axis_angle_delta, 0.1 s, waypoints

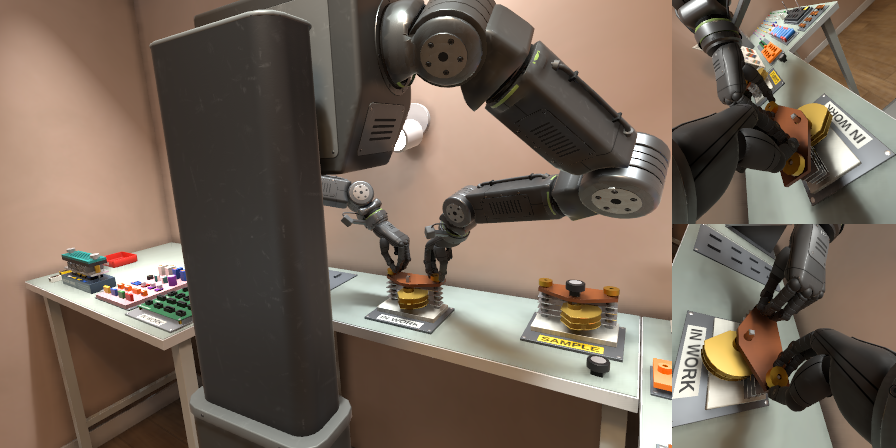R 409 -74 99, 0 1 -100, 68 73 1, 20, tips 11 23 104, 21 56 106, 5 54 106, -9 35 47, -18 35 43. L 416 35 102, 0 -1 -100, 7 100 -1, 0, tips 26 -45 98, 19 -45 105, 5 -46 105, -8 -35 51, -18 -34 46. Base. Camera -468 -364 425, 83 53 -20, 52 -85 -8

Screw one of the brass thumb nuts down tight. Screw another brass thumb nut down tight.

right position: -0.1 0.1 1.1; rotation: -0.94 0.09 0.32 0.7; gripper: 1.9; thumb: 0.0 -0.1 -0.1; index: 0.0 0.1 -0.1; middle: 0.0 -0.1 -0.1; ring: 0.0 0.0 0.0; little: 0.1 -0.1 0.0
left position: 0.0 0.4 1.1; rotation: 0.64 -0.55 0.53 0.2; gripper: 2.2; thumb: -1.2 2.7 0.7; index: 0.1 -1.3 0.0; middle: 0.0 -1.3 -0.1; ring: 0.0 0.0 0.3; little: 0.0 0.1 0.2
base: 0.0 0.0 0.0
